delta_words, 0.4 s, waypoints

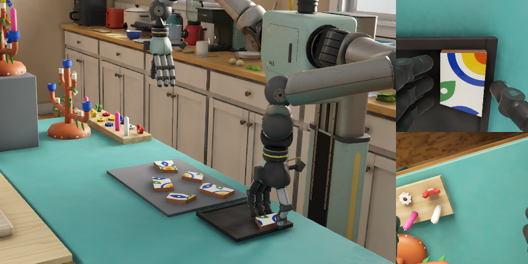R -123 355 1955, 0 100 0, 36 0 -93, 126, tips 0 -75 145, 23 74 147, 0 74 147, -23 74 147. L 195 565 1286, -1 100 1, 47 1 -88, 59, tips 0 39 145, 23 -38 147, 0 -38 147, -23 -38 147. Base. Camera 599, 1 27 96, 100 -3 0

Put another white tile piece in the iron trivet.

R right 0 tipaway 0 L left 1 up 3 open 4t500502500i500499500m500499500r500499500 B500500500
